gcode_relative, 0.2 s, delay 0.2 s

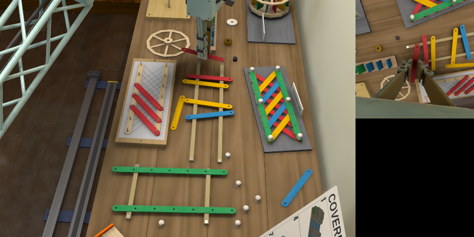R 535 871 82, 0 1 -100, -33 -95 -1, 17. Camera 555 -377 1079, -6 68 -73, 100 8 0

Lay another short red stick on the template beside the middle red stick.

G91 G1 X-38.2 Y-29.4 Z0.3 A0.2 B0.4 C-7.2 S15.6
